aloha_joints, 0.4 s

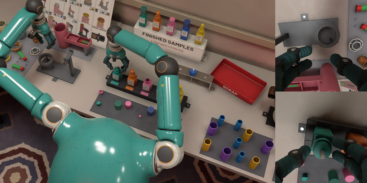R joints 155 19 -104 65 130 -80 148, 494 139 104, -2 -1 -100, 20 -98 1, 33, tips 0 -26 145, 12 25 147, -12 25 147. L joints 150 108 -96 93 -74 108 97, 456 482 183, 0 0 -100, 17 99 0, 28, tips 0 23 146, 12 -22 147, -12 -22 146. Torso joints 283. Base. Camera -477 -301 1520, 52 18 -84, 35 -94 2
[2.619, 1.892, -1.674, 1.623, -1.300, 1.883, 1.685, 0.22, 0.000, 0.023, 0.146, 0.012, -0.022, 0.147, -0.012, -0.022, 0.146, 2.699, 0.326, -1.822, 1.136, 2.276, -1.399, 2.577, 0.26, 0.000, -0.026, 0.145, 0.012, 0.025, 0.147, -0.012, 0.025, 0.147, 0.283, 0.000, 0.000, 0.000]

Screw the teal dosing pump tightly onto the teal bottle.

[2.617, 1.892, -1.676, 1.624, -1.300, 1.880, 1.685, 0.22, 0.000, 0.023, 0.146, 0.012, -0.022, 0.147, -0.012, -0.022, 0.146, 2.626, 0.356, -1.686, 1.173, 2.132, -1.452, 1.740, 0.26, 0.000, -0.025, 0.145, 0.012, 0.025, 0.146, -0.012, 0.026, 0.146, 0.283, 0.000, 0.000, 0.000]
